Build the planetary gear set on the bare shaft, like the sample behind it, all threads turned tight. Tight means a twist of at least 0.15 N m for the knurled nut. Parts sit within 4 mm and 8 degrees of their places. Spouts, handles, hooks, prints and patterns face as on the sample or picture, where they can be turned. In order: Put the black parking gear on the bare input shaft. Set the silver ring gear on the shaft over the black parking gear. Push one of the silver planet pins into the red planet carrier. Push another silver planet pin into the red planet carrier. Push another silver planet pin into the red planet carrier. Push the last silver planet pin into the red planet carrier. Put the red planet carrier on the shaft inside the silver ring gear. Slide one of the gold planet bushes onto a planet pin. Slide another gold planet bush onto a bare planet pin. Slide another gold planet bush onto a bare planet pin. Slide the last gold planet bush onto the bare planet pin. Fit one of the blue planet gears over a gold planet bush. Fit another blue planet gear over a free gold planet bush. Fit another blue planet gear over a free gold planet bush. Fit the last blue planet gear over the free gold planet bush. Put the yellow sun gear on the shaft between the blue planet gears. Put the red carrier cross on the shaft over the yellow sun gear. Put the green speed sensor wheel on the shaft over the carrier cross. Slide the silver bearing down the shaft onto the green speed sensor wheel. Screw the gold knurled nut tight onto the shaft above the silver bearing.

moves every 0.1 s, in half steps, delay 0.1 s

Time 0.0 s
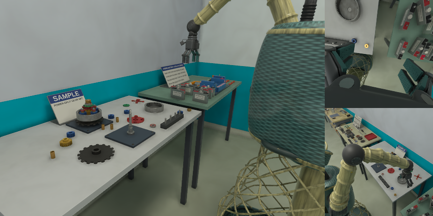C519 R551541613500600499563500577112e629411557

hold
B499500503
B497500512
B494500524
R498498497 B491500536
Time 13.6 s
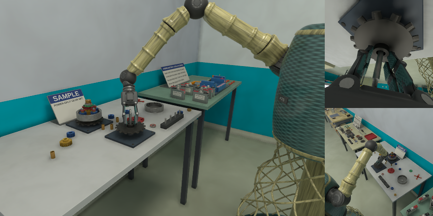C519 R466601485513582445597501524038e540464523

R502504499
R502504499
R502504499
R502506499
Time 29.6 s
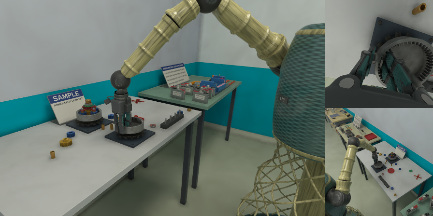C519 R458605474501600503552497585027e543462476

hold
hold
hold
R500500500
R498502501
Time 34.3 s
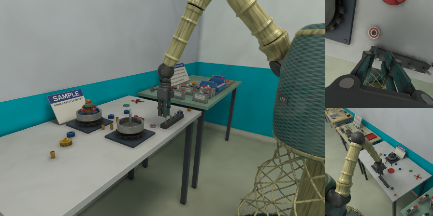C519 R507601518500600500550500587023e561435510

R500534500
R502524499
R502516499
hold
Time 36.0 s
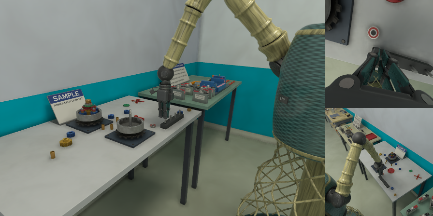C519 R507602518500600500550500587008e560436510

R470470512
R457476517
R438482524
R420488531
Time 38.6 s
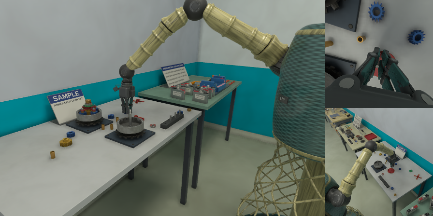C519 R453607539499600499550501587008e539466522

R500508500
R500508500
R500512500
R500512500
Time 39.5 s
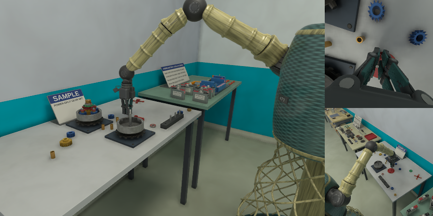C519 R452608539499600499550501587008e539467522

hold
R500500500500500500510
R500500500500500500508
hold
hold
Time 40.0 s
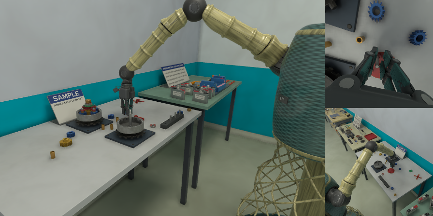C519 R452608539499600499550501587016e539467522

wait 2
R502498499
R502492499
R502478499
R501466497
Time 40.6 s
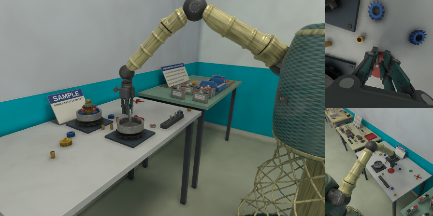C519 R453607539499600499550501587016e539467522

R501468497
R502480499499500498484
R502492499
R501498497
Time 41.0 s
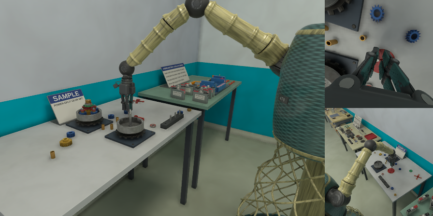C519 R453602539500600499550501587004e541463522

R500504496
R501508497
R500514500
R500516500
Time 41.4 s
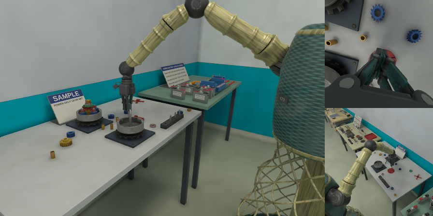C519 R453603538500600499550501587000e541464522

R502522499
R502528499
R500530500
R500530500
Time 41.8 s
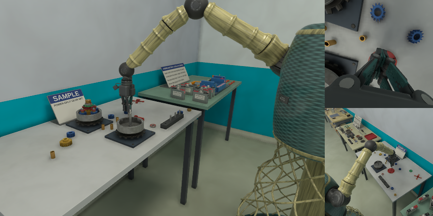C519 R453604538500600499550501587000e540465522

hold
hold
R503532501
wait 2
R500538500
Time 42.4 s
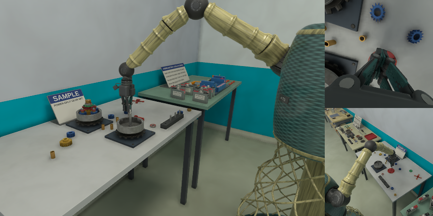C519 R453604539500600499550501587000e540465522

R500544500
R500550500
R502556499
hold
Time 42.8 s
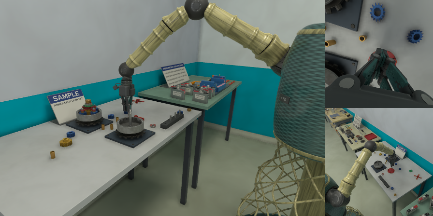C519 R453604539500600499550501587000e539466522

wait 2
R502548499
R502536499
R502512499
R502488499
R506466499
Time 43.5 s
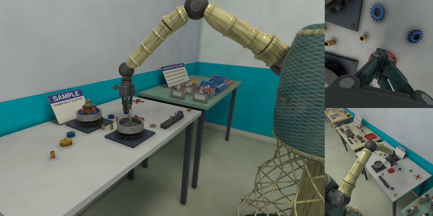C519 R453604539500600499550501587000e540465522

R512450497501500502524
R523452495
R534462493
R545468493
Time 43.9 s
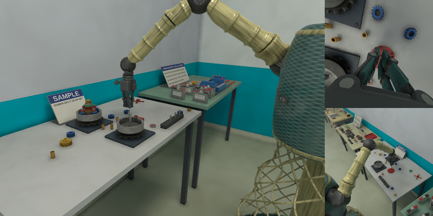C519 R455596538499600499550501587019e544458521

R560472491
R580476488
R592482485501498497500
R599490486
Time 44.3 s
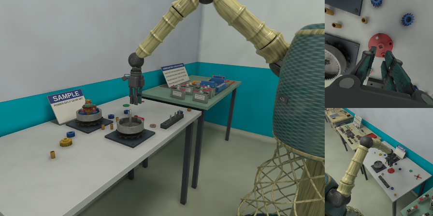C519 R468589536499600499550501587024e552446520

R602500486
R605508484
R603512484
R598516484
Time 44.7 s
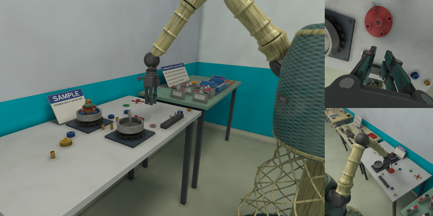C519 R490589533499600500549501587024e562435519

R592520485
R575524489
R553524491
R532522494
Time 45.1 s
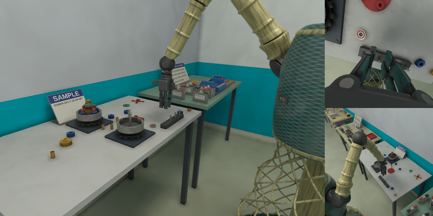C519 R510593531499600500549501587024e567429519

R515518498
R506510499
hold
hold
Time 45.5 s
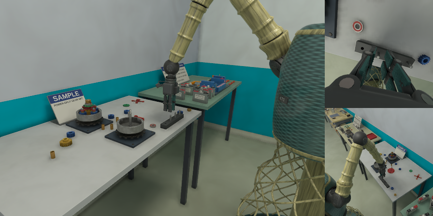C519 R515597530500600500549500587024e566430519

R500506500
R500516500
R500528500
R501538502503500501500
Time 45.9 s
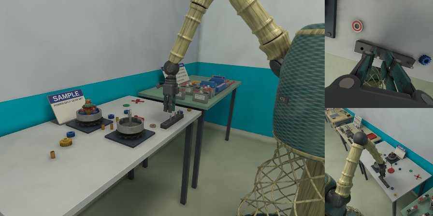C519 R515598530500600500549500587024e565432519

R501540502
R502534499500500500500
R502526499
R500516500
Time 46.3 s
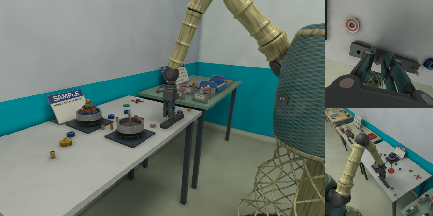C519 R515606530500600501549499587024e560437520

R499508498
hold
hold
R501498502500500500476
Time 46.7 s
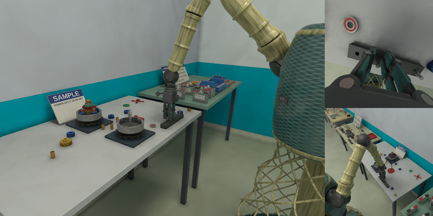C519 R515609530500600500549500587024e558439520

hold
hold
hold
hold
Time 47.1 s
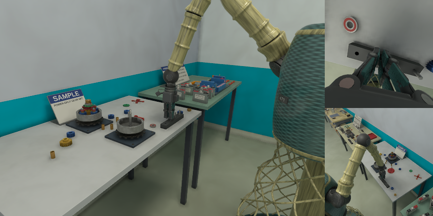C519 R515609530500600500549500587008e558439520

hold
R501490497
R501478497
R500464500
R498456501
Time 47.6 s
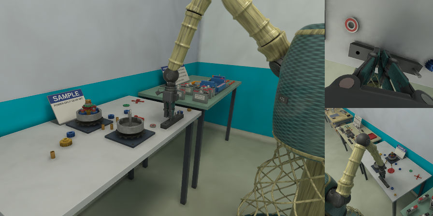C519 R515606530500600500549499587008e560437519

R492456503
R484462505
R471470511
R460476515
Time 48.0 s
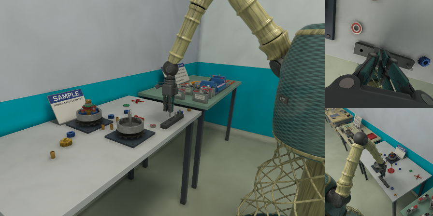C519 R513597531500600500549500587008e565432519

R441482522
R425488527
R412496533
R403504537
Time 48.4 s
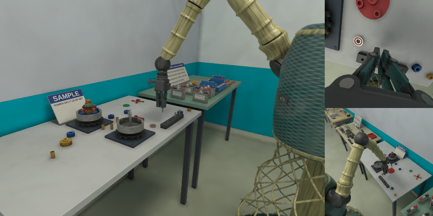C519 R501593535501600500549500587008e563434520

R403512537
R403518537
R407524536
R414528532
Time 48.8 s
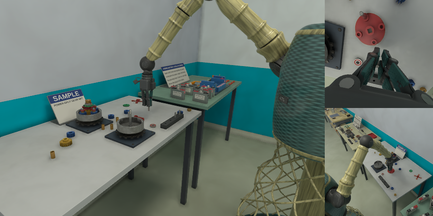C519 R479596543501600500549499587008e554445524

R430530527
R448528518
R469524510
R486516504
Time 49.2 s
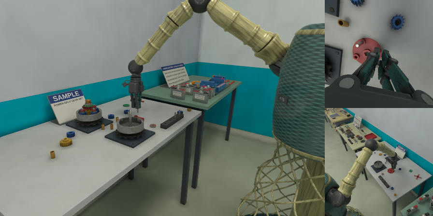C519 R464602549501600500549500587008e545458528

R496508500
hold
hold
hold
R502500499
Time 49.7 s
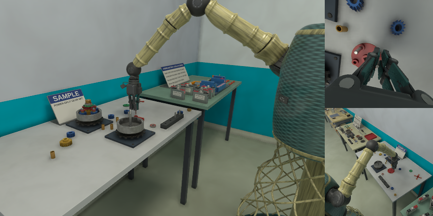C519 R461604550500600500549500587008e543461528

hold
R502500499
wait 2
R502500499
R502502499
R502504499501500502500
R502506499
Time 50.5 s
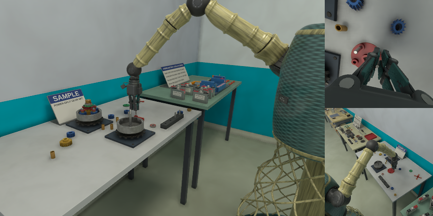C519 R462605550500600500549500587008e543461528

R502508499
R502508499502500499500
R500508500
R500508500
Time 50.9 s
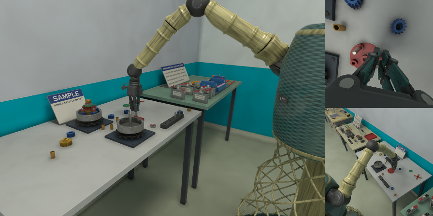C519 R462607550500600501549499587008e543462528

R502508499
R502510499
R502512499
hold
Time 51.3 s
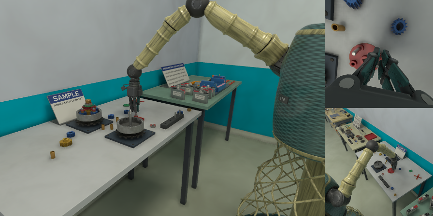C519 R462608550500600501549499587008e542462528

R502510499
hold
R500500500
hold
hold
